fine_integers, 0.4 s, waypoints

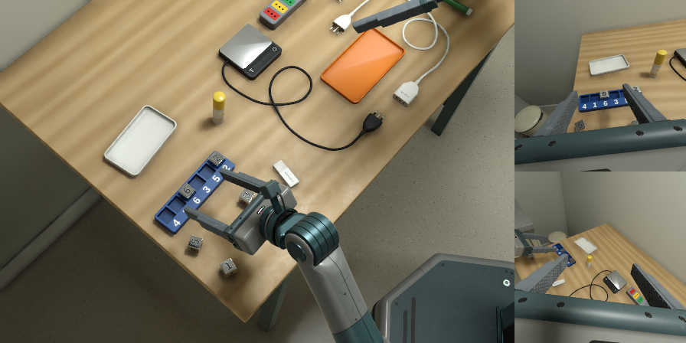R 545 -339 374, 82 13 -56, 18 -98 3, 128. L 758 -39 117, 71 -45 -54, -54 -84 0, 90. Camera 690 512 1409, -1 -43 -90, -99 -11 6
54492,-33948,37362,-27104,-2648,-14378,12800,75796,-3925,11656,24430,-7152,13307,9000

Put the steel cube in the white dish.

54475,-33916,37378,-27093,-2666,-14394,12800,78171,-6124,9535,24655,-6860,13340,9000
